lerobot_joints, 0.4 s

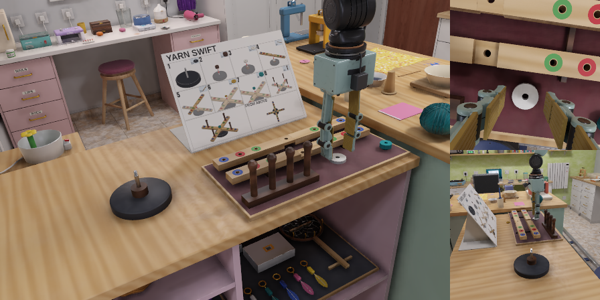R joints 12 43 112 0 25 -12, 729 -149 56, 0 0 -100, 0 -100 0, 61. Torso joints 147. Camera 69 482 555, 79 -37 -49, -46 -88 -8
{"j1.pos": 12.1, "j2.pos": 42.8, "j3.pos": 112.1, "j4.pos": 0.2, "j5.pos": 25.0, "j6.pos": -12.3, "grip.pos": 35, "t1.pos": 147.3}

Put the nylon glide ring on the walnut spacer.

{"j1.pos": 12.0, "j2.pos": 43.6, "j3.pos": 112.3, "j4.pos": -0.1, "j5.pos": 24.0, "j6.pos": -12.0, "grip.pos": 35, "t1.pos": 147.2}
